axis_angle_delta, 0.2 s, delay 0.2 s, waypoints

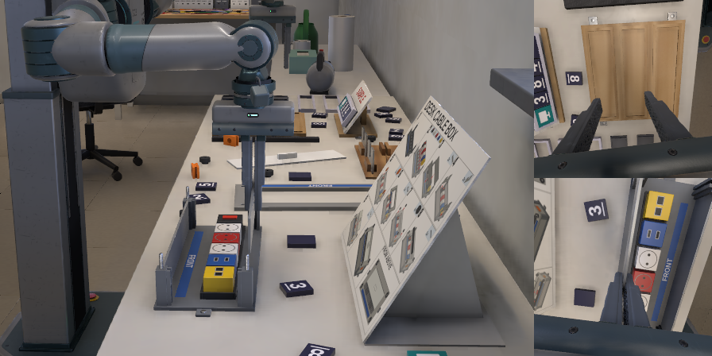R 445 -734 111, 0 1 -100, -100 -1 0, 4. L 445 336 178, 0 0 -100, -99 -11 0, 70. Base. Camera 510 -2032 533, -3 96 -28, 100 3 0

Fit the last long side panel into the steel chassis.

right position: -0.2 -0.4 -1.5; rotation: -0.59 -0.40 0.70 0.5; gripper: 0.0
left position: 0.0 0.1 0.0; rotation: 0.76 0.64 -0.11 0.2
base: 0.0 0.0 0.0
